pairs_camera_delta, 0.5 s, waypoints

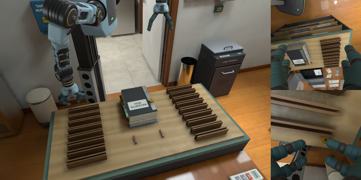R -348 75 999, 1 79 62, -90 27 -34, 34, tips 18 -25 109, 19 25 110, -19 25 109, -19 -25 109. L 146 -365 1035, 3 89 45, 100 -5 4, 112, tips 19 66 131, 19 -66 131, -19 -66 131, -19 66 131. Base. Camera 768, -2 -76 -65

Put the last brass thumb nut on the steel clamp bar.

R: position x=-35 y=+20 z=+27 rotation rx=+2.3 ry=+1.0 rz=+0.3 grip=+1 thumb thumb_x=+0 thumb_y=+0 thumb_z=+1 index index_x=+0 index_y=+0 index_z=+0 middle middle_x=+0 middle_y=-1 middle_z=-1 ring ring_x=+0 ring_y=+1 ring_z=-1 | L: position x=+1 y=+1 z=+0 rotation rx=+0.1 ry=+0.3 rz=+0.0 | base forward=+1 left=+0 turn_left=+0.0
